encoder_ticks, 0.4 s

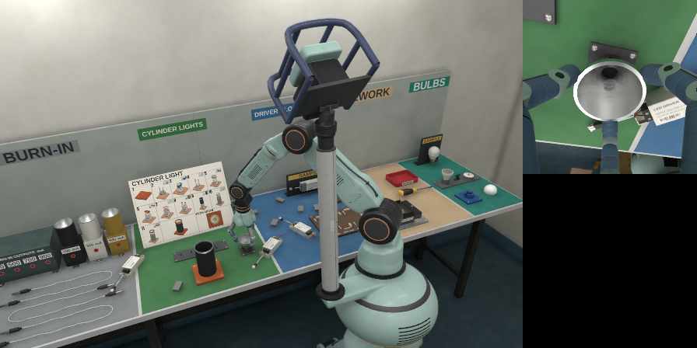R joints -43 39 98 -9 38 157, 366 359 63, 1 0 -100, -29 -96 0, 65, tips 0 -40 146, 35 20 146, -35 21 146. Torso joints 278. Base. Camera -864 642 1082, 83 -25 -49, -31 -95 -5
1559,2487,3163,1942,2480,3834,65,0,-40,146,35,20,146,-35,21,146,278,0,0,2048

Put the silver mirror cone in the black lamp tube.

1542,2431,3151,1952,2550,3825,50,0,-32,144,25,14,144,-25,15,144,278,0,0,2048
